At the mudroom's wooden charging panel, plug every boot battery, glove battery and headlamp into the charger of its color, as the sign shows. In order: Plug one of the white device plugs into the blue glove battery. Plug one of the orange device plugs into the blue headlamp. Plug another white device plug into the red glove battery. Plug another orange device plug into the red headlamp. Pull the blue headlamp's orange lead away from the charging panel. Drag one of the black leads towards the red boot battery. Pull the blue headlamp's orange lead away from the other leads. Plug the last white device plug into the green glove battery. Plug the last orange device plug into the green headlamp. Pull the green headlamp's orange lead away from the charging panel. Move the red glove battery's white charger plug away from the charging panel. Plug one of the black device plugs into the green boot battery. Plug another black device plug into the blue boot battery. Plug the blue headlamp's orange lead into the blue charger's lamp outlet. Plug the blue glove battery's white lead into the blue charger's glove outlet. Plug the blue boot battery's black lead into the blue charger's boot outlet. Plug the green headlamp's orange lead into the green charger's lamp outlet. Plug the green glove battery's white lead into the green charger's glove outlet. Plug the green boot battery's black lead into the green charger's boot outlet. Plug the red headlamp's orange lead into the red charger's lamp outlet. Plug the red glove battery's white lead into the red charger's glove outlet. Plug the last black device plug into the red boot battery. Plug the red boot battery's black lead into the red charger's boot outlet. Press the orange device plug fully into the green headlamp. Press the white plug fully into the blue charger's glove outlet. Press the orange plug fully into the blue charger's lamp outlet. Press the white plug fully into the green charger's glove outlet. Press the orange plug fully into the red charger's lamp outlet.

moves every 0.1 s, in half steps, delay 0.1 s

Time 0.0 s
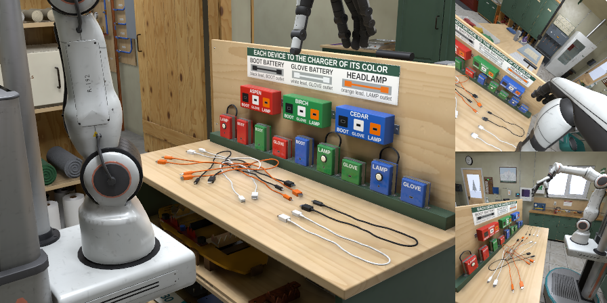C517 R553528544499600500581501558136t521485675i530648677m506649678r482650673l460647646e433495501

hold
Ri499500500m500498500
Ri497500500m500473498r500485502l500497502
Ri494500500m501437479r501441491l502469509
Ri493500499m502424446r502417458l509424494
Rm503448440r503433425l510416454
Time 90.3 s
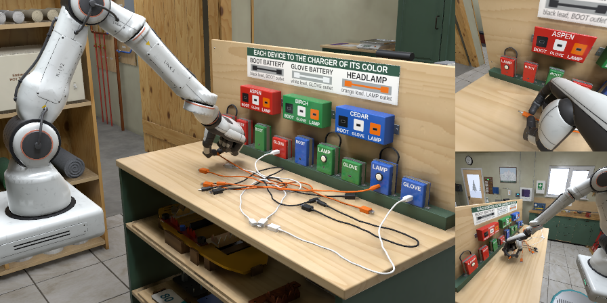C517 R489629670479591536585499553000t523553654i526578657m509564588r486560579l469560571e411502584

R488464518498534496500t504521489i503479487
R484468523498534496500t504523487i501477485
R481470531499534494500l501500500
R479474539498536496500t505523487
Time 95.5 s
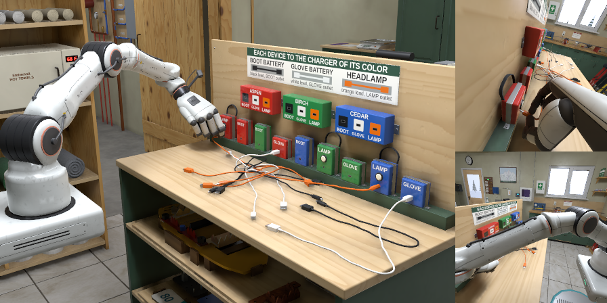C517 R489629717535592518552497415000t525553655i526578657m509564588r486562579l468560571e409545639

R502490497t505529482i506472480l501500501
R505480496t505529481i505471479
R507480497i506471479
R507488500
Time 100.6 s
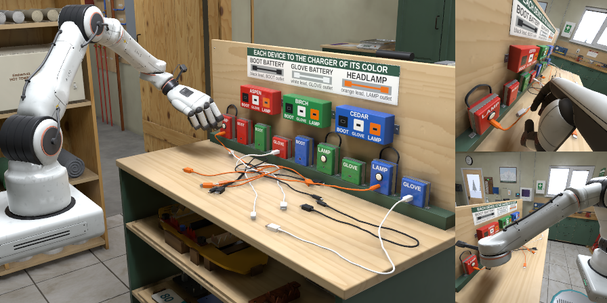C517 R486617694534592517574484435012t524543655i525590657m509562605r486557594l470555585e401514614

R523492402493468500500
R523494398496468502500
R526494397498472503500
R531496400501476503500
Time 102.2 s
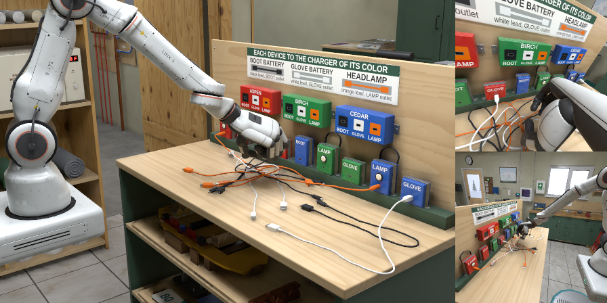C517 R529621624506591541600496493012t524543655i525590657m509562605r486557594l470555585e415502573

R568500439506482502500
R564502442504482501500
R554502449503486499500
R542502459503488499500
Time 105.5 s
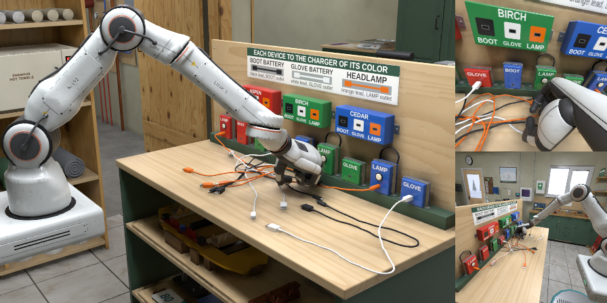C517 R546636617489590543596499528000t524551655i526582657m509562605r486557594l470555585e440518569

Rt500503500i501494499
Rt500504500i501494499
Rt500504500i501494500
Rt500504500i500495500
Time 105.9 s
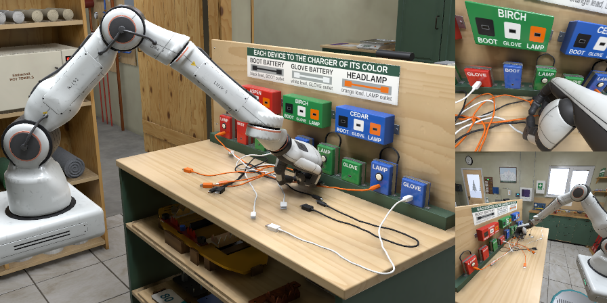C517 R546636617489590543596499528000t524555655i527575657m509562605r486557594l470555585e440518569

Rt500504500i501495499
Rt500505499
Rt500505499
Rt500501499i500498499
Rt500504497i500495497m500500499r500500498l501500499
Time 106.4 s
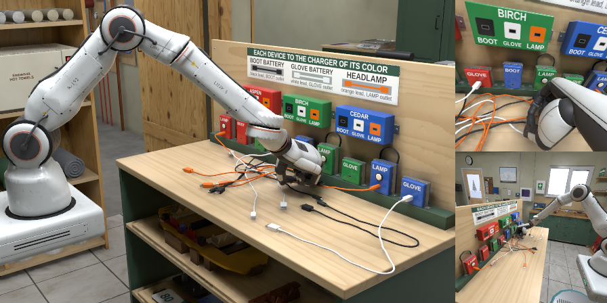C517 R546636617489590543596499528000t524556655i527573657m509562605r486557594l470555584e440518569

Rt501507496i501492495m500499495r500500496l501501496
R499498502t501509495i502491494r500500496
R499496502m500500497r500500497
R500496500t501505496i501496496
Rt500496498i499506498m500500503r500500502l500499502
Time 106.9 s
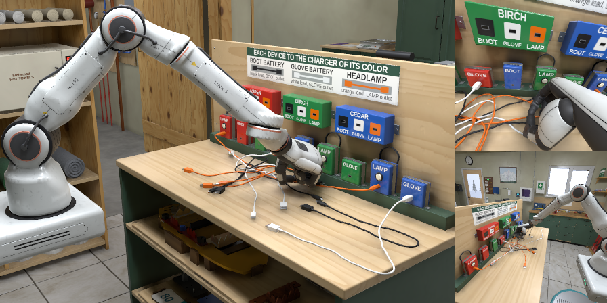C517 R546636617489590543596499528000t525556655i527573657m509562600r486557590l470556581e440518569

Rt499490500i498514500m500500503r500500503
Rt499489501i497515501m500500503l500500503
Ri498509501m500500503r499500502l500500502
Rt500497500
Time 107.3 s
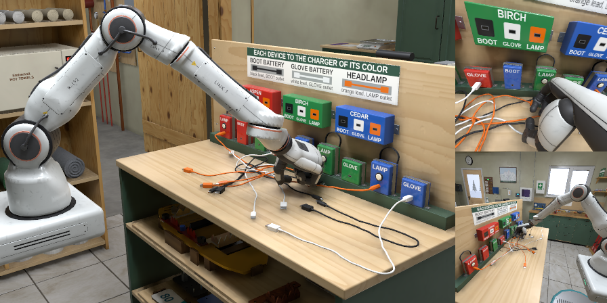C517 R546636617489590543596499528007t524546655i525588657m509561605r486557593l470556584e440519569

Rr500500501
R497498501
R497504501
R499512502t500503500i500498500
R500512500t500506500i500495500
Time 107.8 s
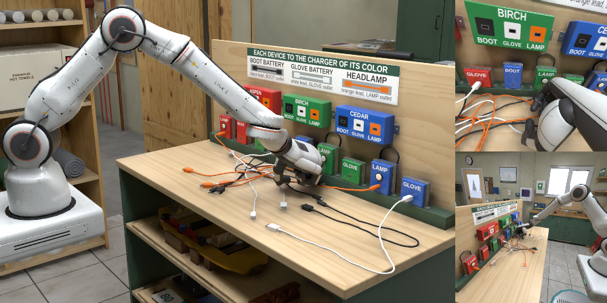C517 R546638617489590543596499528008t524546655i525588657m509561606r486557594l469555584e441519569

Rt500505500
Rt500503500i500495500
Rt500502500i501495500
Rt500502500i501495500
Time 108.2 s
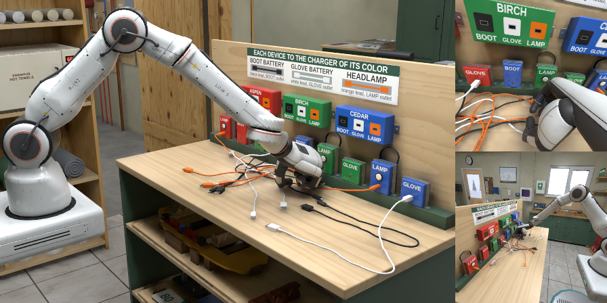C517 R546638617489590543596499528000t524551655i525582657m509561606r486557594l469555584e442520569

R497498501t500503500i501494500
Rt500504500i500494500
Rt500504500i500494500
Rt500504500i501494499
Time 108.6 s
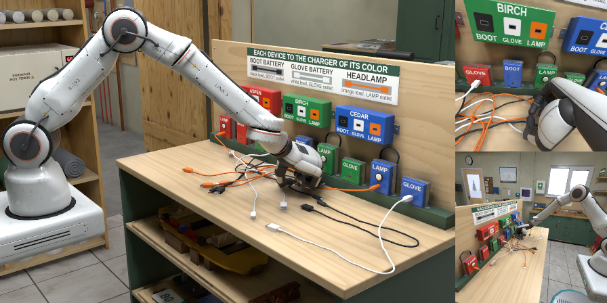C517 R546638617489590543596499528000t524554655i526576658m509561606r486557594l469555584e441519569

Rt500505499i501494498
Rt500505499
Rt500502498i500497498m500501500
Rt501505497i501494496m500501497r500501498l501500498
Rt501508496i502491495m500499495r500500496l501501496
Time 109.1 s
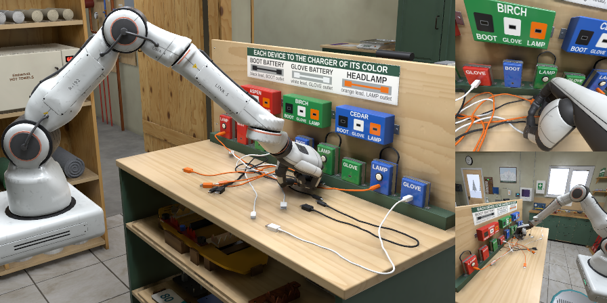C517 R546638617489590543596499528000t524555655i526574657m509562605r486557593l470555584e441519569

Rt501509496i502491495m500500495r500500496
Rm500500495r500500496l501501496
Rm500500495r500500496l501501497
Rm500500496r500500496l501501497
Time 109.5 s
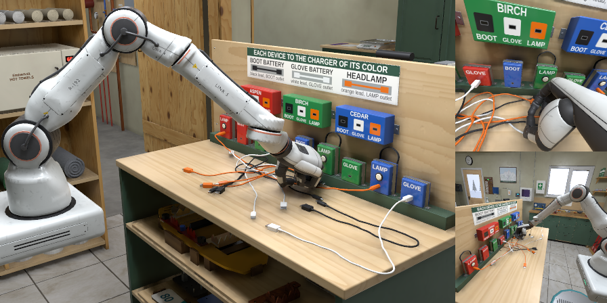C517 R546638617489590543596499528000t524555655i527574657m509562598r486557588l470557579e441519569

Rm500500496r499501496l500501497
Rm500500496r499501496l500501497
R498498499t501510495i501491494m500500496r500501496l500501497
R500492490i501490494m500501496r500501497l500501497
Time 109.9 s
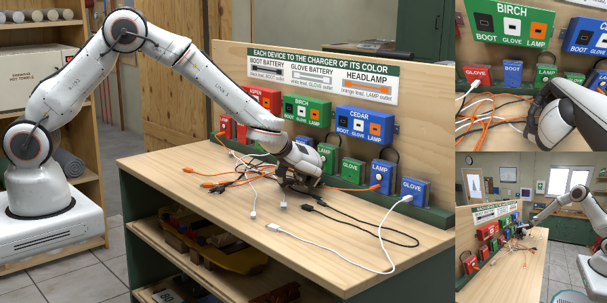C517 R546638617489590543596499528000t524555655i526574657m509562592r486558583l470558575e441520569

R500486478i502490494r500502497
R503482463m500502498
R507484454r499502499
R505488467r499502499
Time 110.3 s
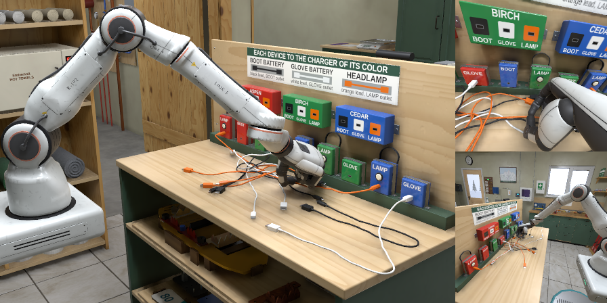C517 R547635610489590543596498528000t524555655i527573657m510564589r486560580l469559573e441519566

R502494487
R499498497
hold
hold
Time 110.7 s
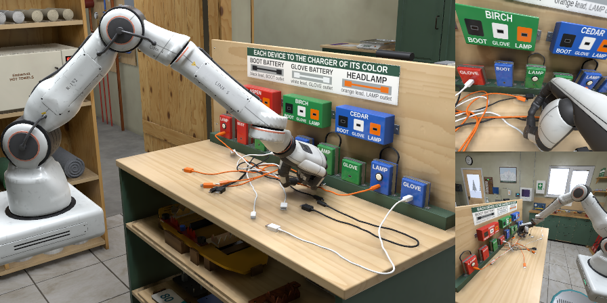C517 R548635609489590543596499528000t524555655i527573657m510564589r485561580l469559572e441519565

hold
R503496478
R508494457
R511494445
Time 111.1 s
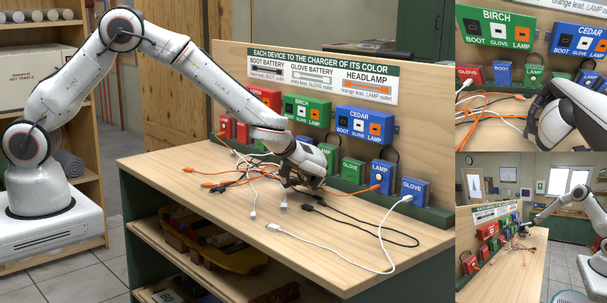C517 R549635604489590543596499528000t524555655i527573657m510564589r485561580l469559572e441519563

R510494446
R509494448
R509494448
R509494448
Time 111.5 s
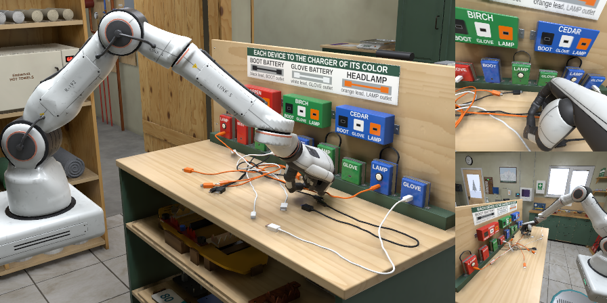C517 R551634593489590543596498528000t524555655i527573657m510564589r485561580l469559572e442520559

R510494449
R511496445500502500500
R512498440
R513496441500502500500
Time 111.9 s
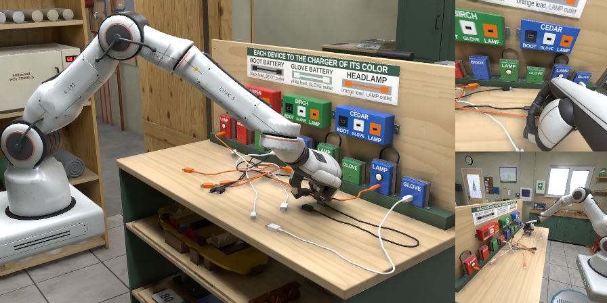C517 R554634581489589543596499527000t524555655i527573657m510564589r485561580l469559572e444522554

R514498440500502500500
R513498439500502500500
R514496437500504500500
R514496440
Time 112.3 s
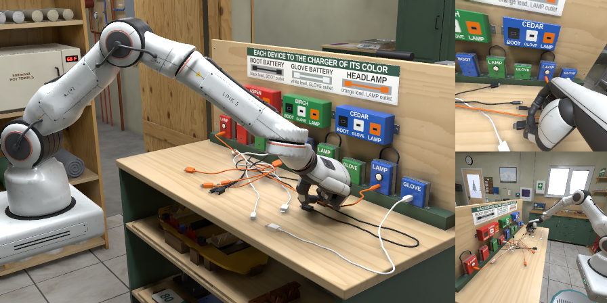C517 R557634569490589544597499525000t524555655i527573657m510564589r485561580l469559572e446526548

R514496440500502500500
R513498439498504499500
R513496439
R514496437
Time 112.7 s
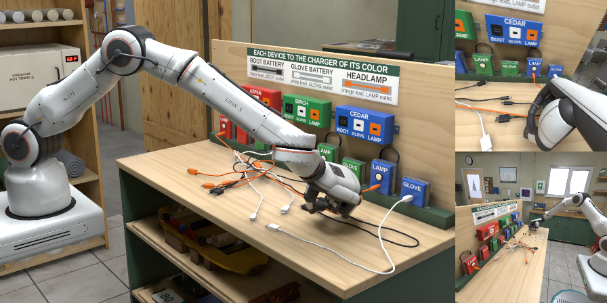C517 R560634556491590544597499524000t524555655i527573657m510564589r485561580l469559572e447530543

R515498438500504500500
R516496434
R513496434501504498500
R506496448501506498500
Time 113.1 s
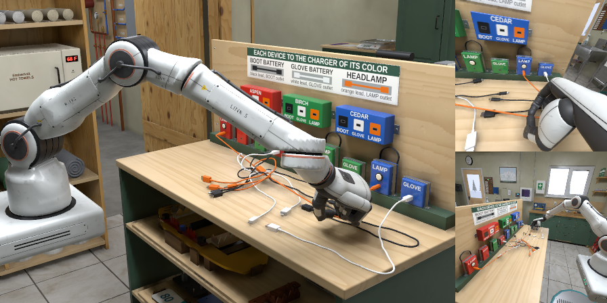C517 R563634546490590543597499525000t524555655i527573657m510564589r484562581l469559573e450536538

R501496467
Rl500500499
hold
hold
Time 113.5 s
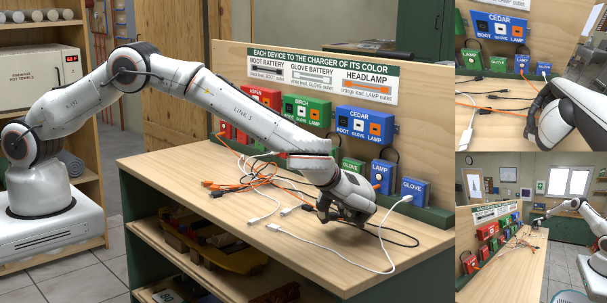C517 R564634545489590542596499527000t524555655i527573657m510564589r484562581l468559572e451537537

hold
hold
hold
hold
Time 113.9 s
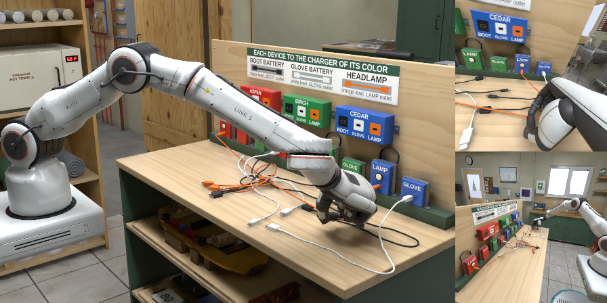C517 R564634545489590541596499528000t524555655i527573657m510564589r484562581l468559572e451537537

R496496492
R497498512
R493502532
R491506545
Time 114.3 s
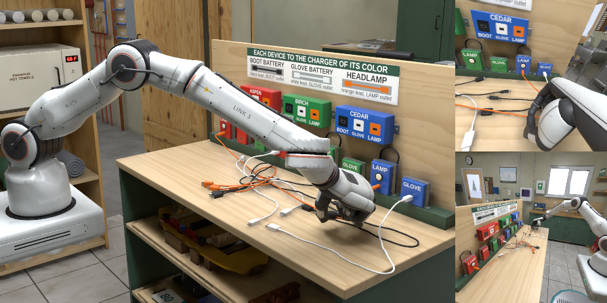C517 R563634548490590542597499525000t524555655i527573657m510564589r485562580l468559572e450535539

R493504536
hold
R497498505
hold
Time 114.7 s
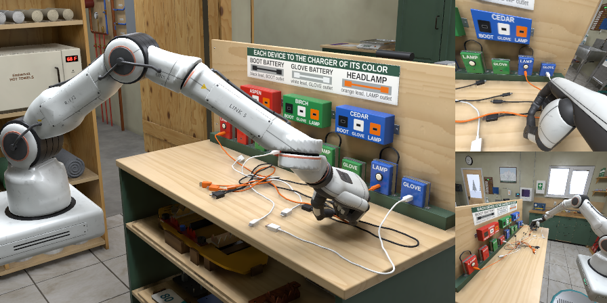C517 R563635552492590544598499521000t524555655i527573657m510564589r485562580l468559571e449532541

hold
hold
hold
hold
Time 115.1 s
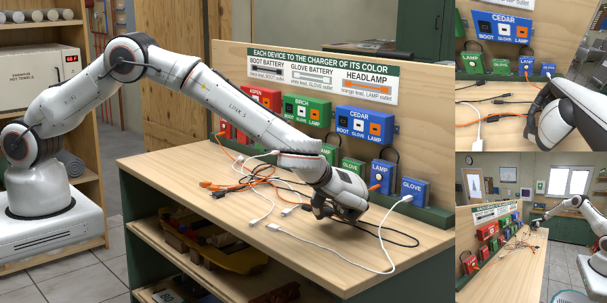C517 R563635553492589544598498521000t524555655i527573657m510564589r485562580l468559571e449532541

R494510501
R493522500
R494520501t501504496i501497496m500500503r500499502l501499502
Rt500494499i499510499m499499506r500498504l502498508
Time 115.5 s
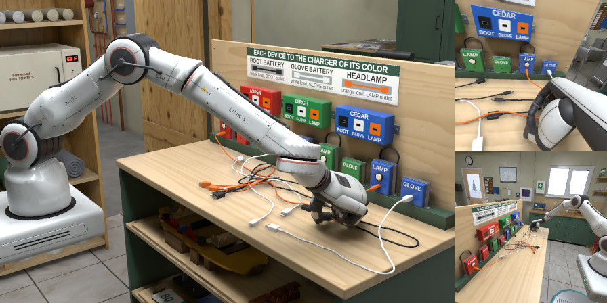C517 R562639553492589544598499521000t524555655i527574657m510564590r485561580l468559572e450533541

Rt500486500i498518499m499496511r501495510l502496508
Rt500485502i498518501m500498512r500497510l501498509
Rt500491501i499509501m500500508r500499507
Rt500497500m500501505r500500503l500501504
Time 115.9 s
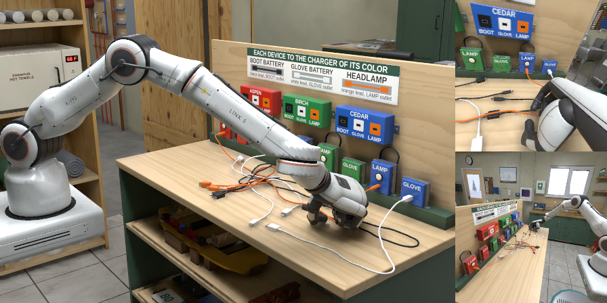C517 R562639553492589544598499521014t524541655i525592657m509561603r486557591l469555583e450533541

Rr500500502
Rl501500501
Rr500500501
R496494499
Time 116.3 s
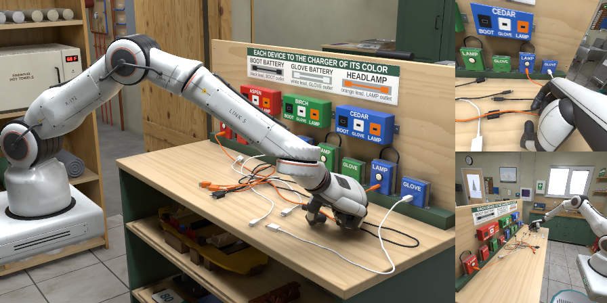C517 R562639553492589544598499521015t524540655i525593657m509561605r486557593l470555585e450533541

R493480503
R489464505
R487456508500502500500
R485456514502506501500
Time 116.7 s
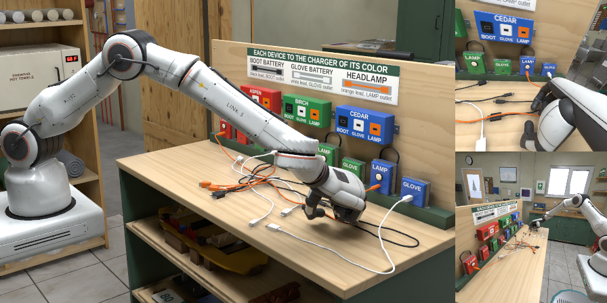C517 R561633554492589544598498520015t524540655i525593657m509561605r486557593l470555585e447529542

R479458524504518501500
R469464532506528502500
R459474540507532504500
R454484544506534506500
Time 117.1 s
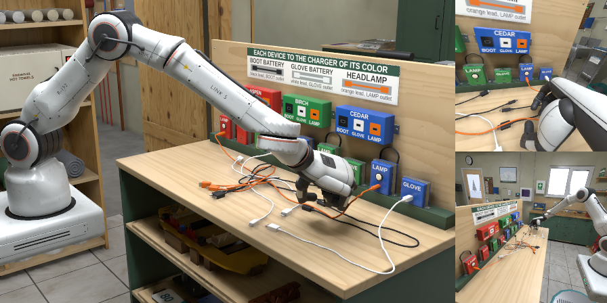C517 R556625561500587549600499502015t524540655i525593657m509561605r486557593l470555585e437517548

R450492546503534507500
R446492551503534507500
R446494555503534507500
R444494558501532506500
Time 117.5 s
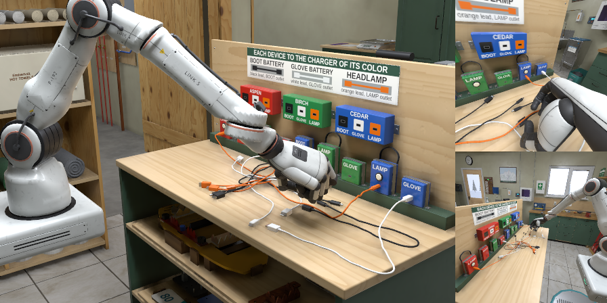C517 R545624571509586550597504475015t524540655i525593657m509561605r486557593l470555585e425507556

R439494562498532503500
R435494564498532503500
R432496568496532502500
R431496569496530502500
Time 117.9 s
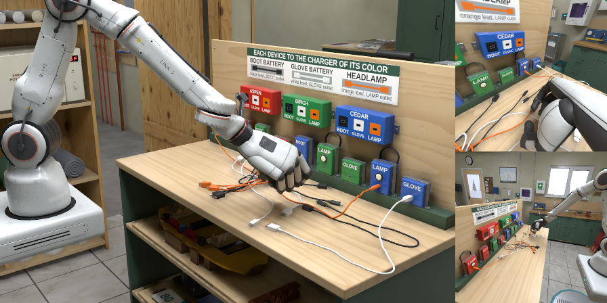C517 R532622585520587545587505451015t524540655i525593657m509561605r486557593l470555585e410500565

R430500571494528501500
R430502571494526501500
R433500571494526501500
R436498570494524501500
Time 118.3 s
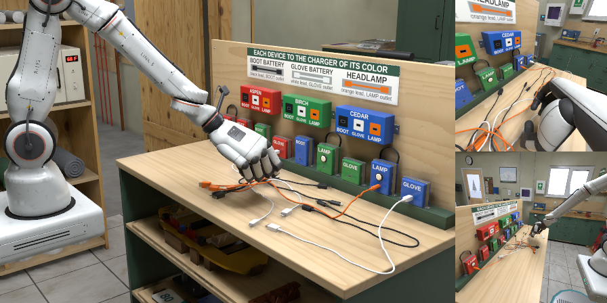C517 R518621599530588536574502433015t524540655i525593657m509561605r486557593l470555585e399497570

R440496568496522499500
R442498565497520501500
R452498557497516501500
R461496546497514501500
